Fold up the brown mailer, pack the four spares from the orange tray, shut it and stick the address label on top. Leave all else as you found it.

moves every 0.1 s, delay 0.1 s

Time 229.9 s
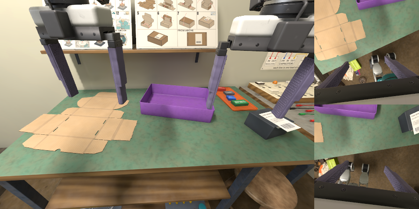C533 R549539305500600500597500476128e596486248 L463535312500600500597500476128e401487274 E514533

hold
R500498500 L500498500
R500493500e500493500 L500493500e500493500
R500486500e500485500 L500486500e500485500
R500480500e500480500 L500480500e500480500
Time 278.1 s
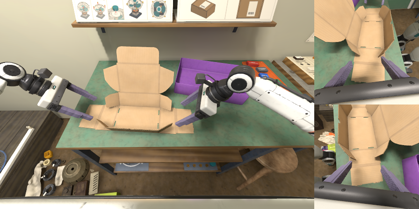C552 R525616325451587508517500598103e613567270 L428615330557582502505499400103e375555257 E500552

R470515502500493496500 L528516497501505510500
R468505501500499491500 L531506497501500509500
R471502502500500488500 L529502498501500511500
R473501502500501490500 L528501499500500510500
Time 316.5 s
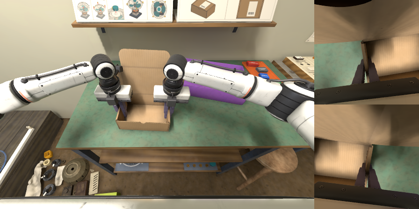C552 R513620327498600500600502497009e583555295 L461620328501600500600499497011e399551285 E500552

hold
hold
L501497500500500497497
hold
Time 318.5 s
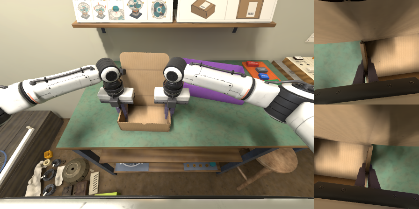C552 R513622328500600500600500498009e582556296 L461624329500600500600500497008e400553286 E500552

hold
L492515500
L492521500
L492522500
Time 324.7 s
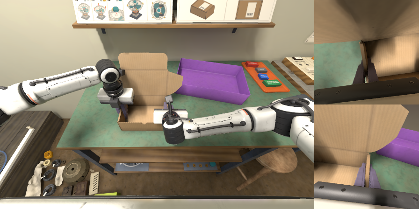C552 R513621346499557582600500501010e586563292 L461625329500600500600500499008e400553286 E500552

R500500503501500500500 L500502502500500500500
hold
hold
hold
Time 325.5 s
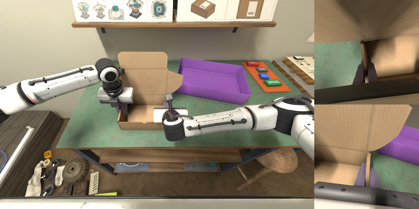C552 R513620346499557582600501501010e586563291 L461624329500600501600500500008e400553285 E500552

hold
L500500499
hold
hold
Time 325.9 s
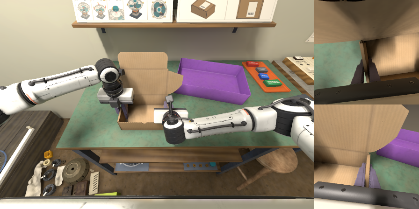C552 R513619346499554584600501501010e586563291 L461624329500600500600500499014e400553285 E500552

R502507500 L500500501500500500500
hold
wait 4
L501500501
hold
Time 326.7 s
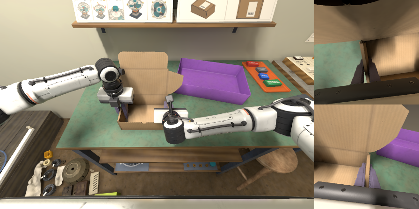C552 R513619346499555584600501501010e586563291 L461624329500600500600500499014e400553285 E500552

hold
hold
L499499511514500500500
L499497521528499500500
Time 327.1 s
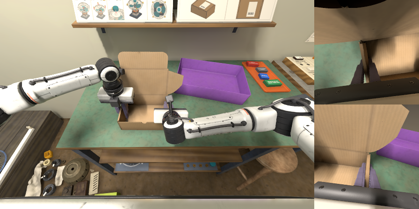C552 R513619346499555584600501501010e586563291 L461624330500600503600500499014e398553284 E500552

L499495523532499500500
L499493524532499500500
L499492524533499500500
L499492523533499500500e494514487
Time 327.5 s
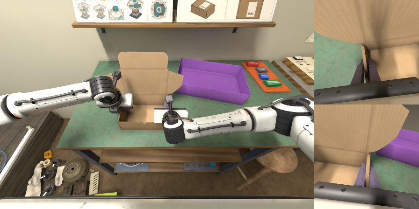C552 R513619346499555584600501500010e586563291 L461621339500587549600500501015e391557277 E500552

L499491523533499500500e497517488
L499490521531499501500e500520489
L499493513520499501500
hold
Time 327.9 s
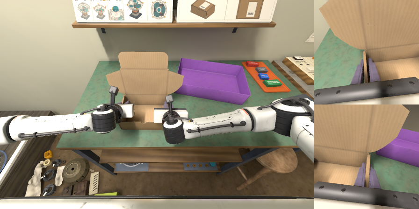C552 R513619346500555584600500499010e586563291 L462618347499557582600500501015e391564273 E500552

hold
L497501504500499500497
L497501504500499500496
hold
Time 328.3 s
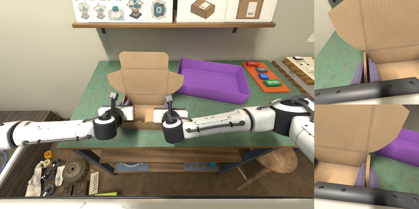C552 R513620346501555583600500499010e586563291 L462617347499555584600499501015e391564273 E500552

hold
L498502502500500501497
L498502501500501502500
hold
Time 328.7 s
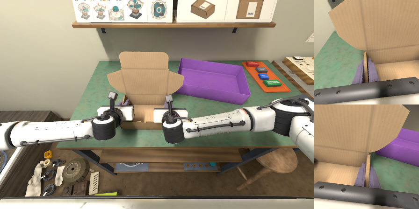C552 R513620346501555583600500499010e586563291 L462617347501554584600499499010e390563272 E500552

L498502502500499501497
hold
L499502502
hold
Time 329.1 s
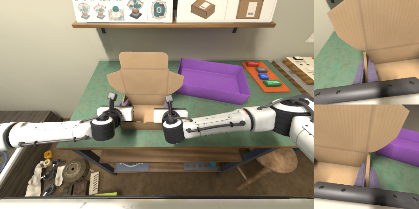C552 R513620346500555583600500499010e586563291 L461617347501554584600500499009e390563272 E500552

hold
L499507502
L499513502
L499520502
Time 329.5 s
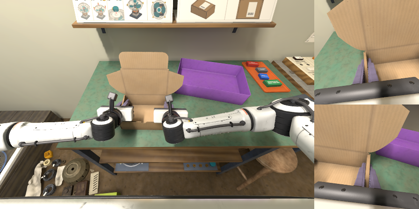C552 R513620346500555583600500499010e586563291 L461617347501554584600500499009e390564272 E500552

L499525501
L499530501
L498533501
L499533501
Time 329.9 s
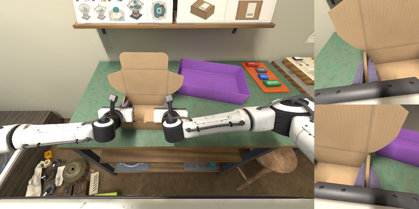C552 R513620347501555584600500499010e585564292 L461619348501553585600500499009e390565272 E500552

L498527502
hold
hold
R501502500505500500515 L499510504503499500515e502505499
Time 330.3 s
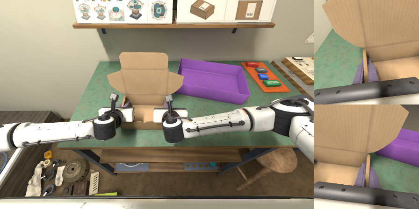C552 R513620347501555584600500499010e585564292 L461620348501557582600500498009e390565273 E500552

R501499501505501500500 L499499504
R501497501 L499495504
R501496501 L499493504
R501496500 L498493502
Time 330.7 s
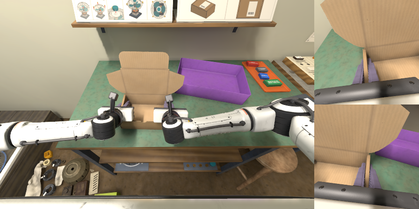C552 R514618346501553584600500498025e586564291 L461619347501556583600500498019e390564272 E500552

R500494501 L500494500
L500496500
hold
hold
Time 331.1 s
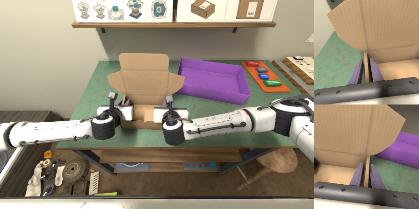C552 R514617346501551586600500498025e586563291 L461617347500555584600500499024e390564272 E500552

hold
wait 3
L500501499
hold
hold
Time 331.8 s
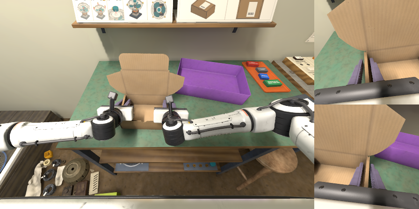C552 R514617346501551586600500498025e586564291 L461617347500555584600500499024e390564272 E500552

hold
R501501498498500500497 L499493495488500500515
R501502496497501499500 L499485489475501500500
R501502497497501499500 L501480485469502500500
R500502498 L502478483467501501500
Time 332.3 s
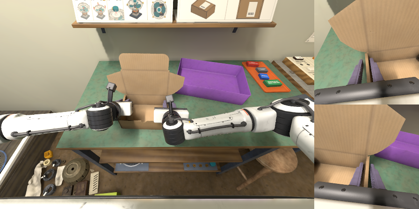C552 R514617345502554584600500497025e585563291 L461613344501573568600500499028e389555276 E500552

L501476481466500501500
R500500500500500500497 L497471476466500501500
R500500500 L491464471466500501500
R500500500500500500497 L482463465473500500500
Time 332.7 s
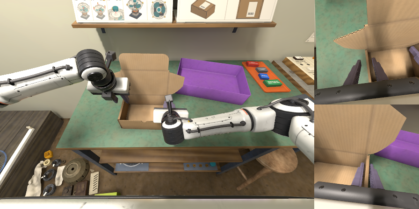C552 R514617345503554584600499497019e585563291 L460601335500597524600500498039e394543284 E500552

L473467461482500500500
R508500500500499500497 L466474459490499501500
R519500501500498500500 L462481458e465488468
R529500501500497500497 L460485457499499500500
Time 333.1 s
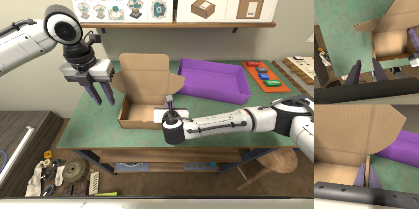C552 R517617345502554584600499498013e590562290 L448587317501600501600499498039e384537275 E500552

R533500501500497500500e537486487 L459486457499498500500
R538500502500496500497e539483483 L460486457
R542500503500496500500e542483477 L461486457499498501500
R544500502500496500500e542483472 L472491470
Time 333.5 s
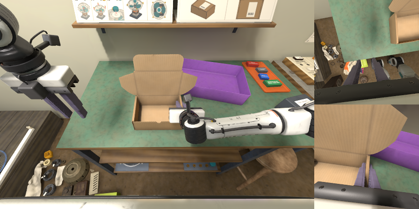C552 R532617346497555584600500504010e608556282 L430581298501600501600499500039e369533253 E500552

R544500502500496500500e540482469 L488497488
R544500503500496500500e536482467
R544500502500496500500e531483466
R541500501500496500500e526484467
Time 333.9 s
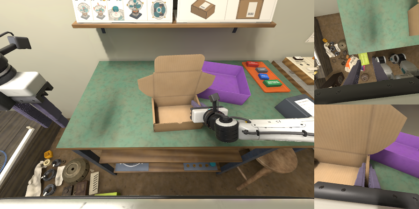C552 R552617347491555583599500511009e624548267 L425579293501600500600499501039e368533248 E500552

R537500501500496500500
R533500502500497500500 L499500500
R528500502500498500500
R518499501
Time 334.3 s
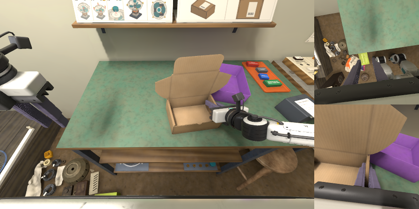C552 R568618348486555583599500517009e632543255 L425579293500600500600500501039e368533249 E500552

R507499500500499499500
hold
hold
hold
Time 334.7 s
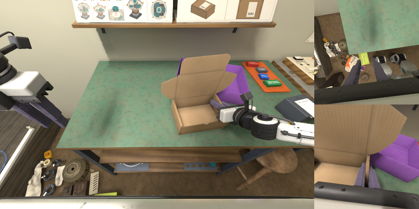C552 R571617348485555582598500518009e633542253 L425579293500600500600500501039e368533249 E500552

hold
hold
hold
L500499500
hold
hold
R500500500500500500521
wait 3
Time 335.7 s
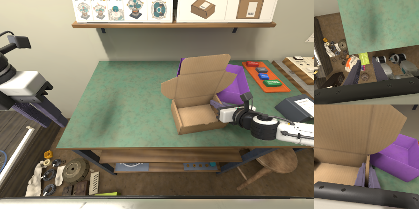C552 R571617348485555582598500518009e633542253 L425579293500600500600500501039e368532249 E500552

hold
hold
hold
R501496498494501499500e500489504
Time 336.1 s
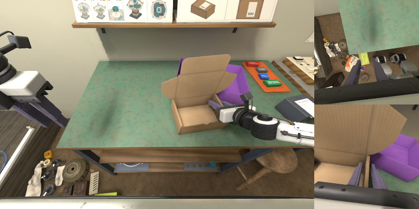C552 R571617348485555582598500518030e633542253 L425579293500600500600500501039e368532249 E500552

R502491495486501498500e500476507
R501487492481500497500e500472507
R500486490479499496500e498476509
R501486489478500496500
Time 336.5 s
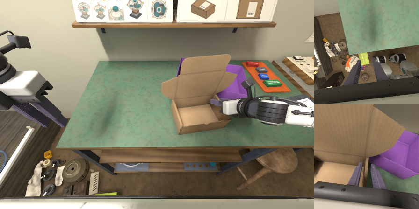C552 R572612345489574566598499518030e632532256 L425579293500600500600500501039e368532249 E500552

R502484487476501496500
R501483485474500496500e490486518
R502479482472500496500e489494520
R508471475469500496500
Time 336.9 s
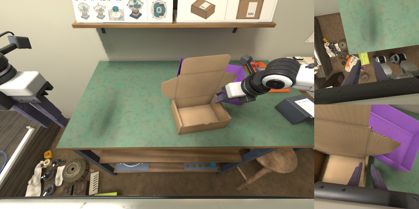C552 R573604339495594534598499517030e628526263 L425579293500600500600500501039e368532249 E500552

R509464467470501496500
R504463460478503497500
R498468454487505498500
R490474449494507499500
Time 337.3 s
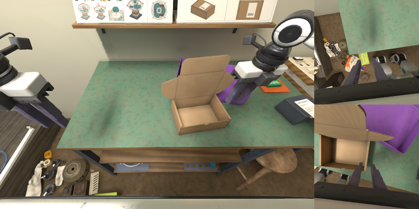C552 R575589322500600502599500514030e626520266 L425579293500600500600500501039e368533248 E500552

R485479447498509499500
R483480446499509500500e509495480
R486484455499508500500e506493484
R493492476
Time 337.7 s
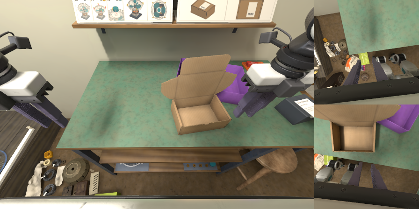C552 R568579300500600501600500503030e630517258 L425579293500600500600500501039e368532249 E500552

R498499493
hold
hold
hold
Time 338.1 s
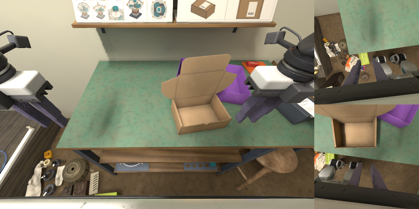C552 R568578298500600500600500501030e630517257 L425579293500600500600500501039e368532249 E500552

B500500504
B500500511
B500500517
B500500523
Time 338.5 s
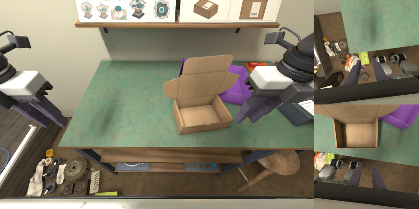C552 R568579298500600500600500501030e630517257 L425579293500600500600500501039e368532249 E500552

B500500529
B500500534
B500500539
B500500545
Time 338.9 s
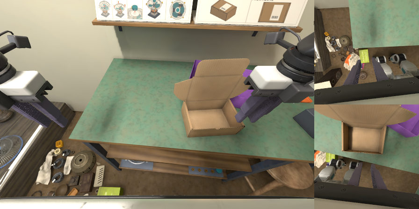C552 R568579298500600500600500501030e630517257 L425579293500600500600500501039e368532249 E500552

L499500499 B500500550
R499500501 B500500555
B500500559
B500500564
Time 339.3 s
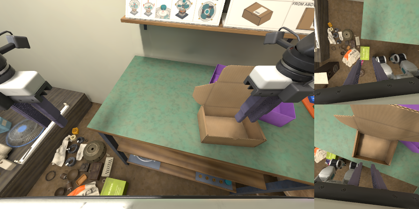C552 R567579298500600500600500501030e630516257 L425579292500600500600500501039e368532248 E500552

B500500567
B500500571
B500500574
B500500576
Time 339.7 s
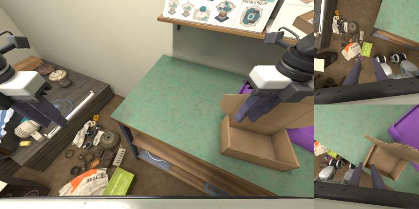C552 R568579298500600500600500501030e630516257 L425579292500600500600500501039e368532248 E500552

B500500578
B500500580
B500500582
B500500583
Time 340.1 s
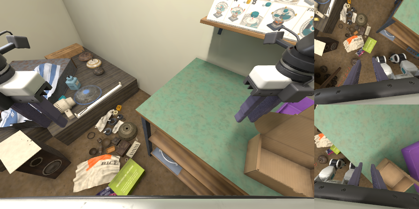C552 R568579298500600500600500501030e630516257 L425579292500600500600500501039e368532248 E500552

B500500583
B500500583
B500500583
B500500582
